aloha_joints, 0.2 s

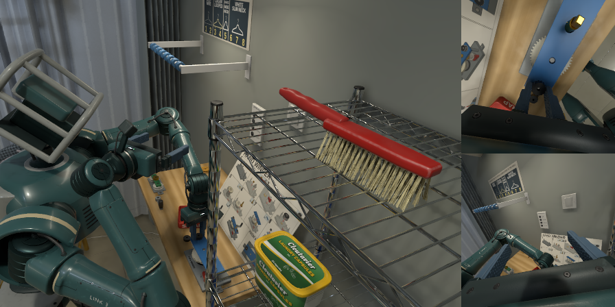R joints 76 31 -9 142 -106 88 41, 324 -82 500, 63 77 -7, 77 -63 0, 110. L joints 104 20 -114 102 -80 70 14, 422 54 78, -1 1 -100, -89 -46 0, 25. Torso joints 400. Base. Camera 332 -787 850, 19 86 -47, 98 -19 5
[1.818, 0.357, -1.990, 1.772, -1.388, 1.220, 0.238, 0.23, 1.321, 0.543, -0.156, 2.473, -1.850, 1.531, 0.720, 1.00, 0.400, 0.000, 0.000, 0.000]

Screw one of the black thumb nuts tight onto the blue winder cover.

[1.791, 0.364, -1.957, 1.766, -1.414, 1.220, -0.256, 0.00, 1.314, 0.546, -0.149, 2.472, -1.846, 1.529, 0.714, 1.00, 0.400, 0.000, 0.000, 0.000]
